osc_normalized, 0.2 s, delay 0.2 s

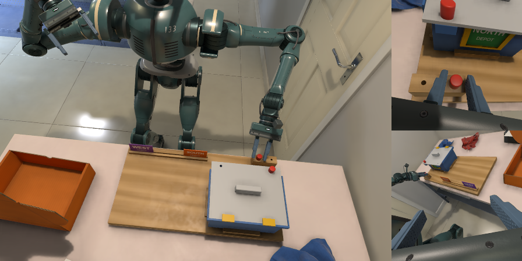R 267 -216 368, 49 68 -54, 67 -69 -26, 110. L 434 457 83, 76 -9 -64, -11 -99 0, 31. Base. Camera 906 240 868, -57 -4 -82, -14 99 5

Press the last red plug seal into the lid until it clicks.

[0.000, 0.000, 0.000, 0.000, 0.000, 0.000, -1.00, 0.000, 0.000, 0.000, 0.000, 0.000, 0.000, 1.00, 0.000, 0.000, 0.000]
